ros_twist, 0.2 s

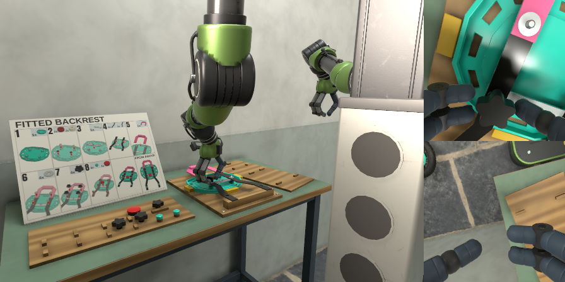R 307 -426 251, 0 0 -100, 15 99 0, 23, tips 0 -20 129, 12 20 131, -12 20 131. L 437 9 42, -1 1 -100, 27 -96 -1, 36, tips 0 27 129, 12 -26 130, -12 -26 130. Base. Camera -286 511 355, 81 -56 -19, -57 -82 0

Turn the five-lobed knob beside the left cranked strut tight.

right_twist: {linear: {x: 0.000, y: 0.000, z: 0.000}, angular: {x: 0.00, y: 0.00, z: 0.00}}
right_gripper: {position: 0.023}
right_thumb: {thumb_x: 0.000, thumb_y: 0.000, thumb_z: 0.000}
right_index: {index_x: 0.000, index_y: 0.000, index_z: 0.000}
right_middle: {middle_x: 0.000, middle_y: 0.000, middle_z: 0.000}
left_twist: {linear: {x: 0.006, y: 0.000, z: 0.001}, angular: {x: -0.01, y: 0.01, z: 1.51}}
left_gripper: {position: 0.027}
left_thumb: {thumb_x: 0.000, thumb_y: -0.005, thumb_z: 0.000}
left_index: {index_x: 0.000, index_y: 0.009, index_z: 0.000}
left_middle: {middle_x: 0.000, middle_y: 0.005, middle_z: 0.000}
cmd_vel: {linear: {x: 0.000, y: 0.000}, angular: {z: 0.00}}
